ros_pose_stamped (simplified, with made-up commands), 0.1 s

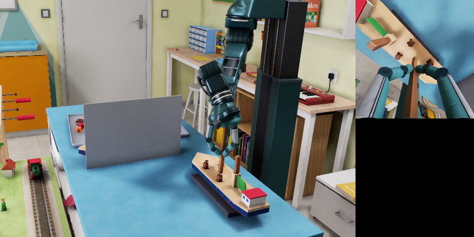R 312 523 137, 0 0 -100, 45 -89 0, 8, tips 0 -13 151, 9 5 150, -12 7 151. Base. Camera 690 1544 624, -21 -92 -34, -98 21 3
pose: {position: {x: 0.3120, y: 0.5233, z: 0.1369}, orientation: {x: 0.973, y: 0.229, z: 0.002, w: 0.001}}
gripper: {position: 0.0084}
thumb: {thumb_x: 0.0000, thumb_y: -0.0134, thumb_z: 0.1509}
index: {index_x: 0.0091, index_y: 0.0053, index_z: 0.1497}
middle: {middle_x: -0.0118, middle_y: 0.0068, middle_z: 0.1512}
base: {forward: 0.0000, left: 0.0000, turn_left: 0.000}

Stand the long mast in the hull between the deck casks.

pose: {position: {x: 0.3128, y: 0.5230, z: 0.1265}, orientation: {x: 0.974, y: 0.227, z: 0.001, w: 0.001}}
gripper: {position: 0.0000}
thumb: {thumb_x: 0.0000, thumb_y: -0.0082, thumb_z: 0.1483}
index: {index_x: 0.0050, index_y: 0.0025, index_z: 0.1478}
middle: {middle_x: -0.0043, middle_y: 0.0008, middle_z: 0.1462}
